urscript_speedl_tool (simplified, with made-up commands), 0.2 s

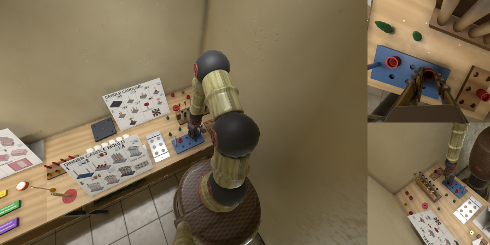R 71 1005 483, 0 100 1, 67 -1 74, 30. Base. Camera 1854, 0 87 50, 100 0 0

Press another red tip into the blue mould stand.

speedl(in_tool([0.006, 0.005, -0.025, 0.01, -0.01, -0.04]), a=5)
rq_move(168)
set_base([0.000, 0.000, 0.00])
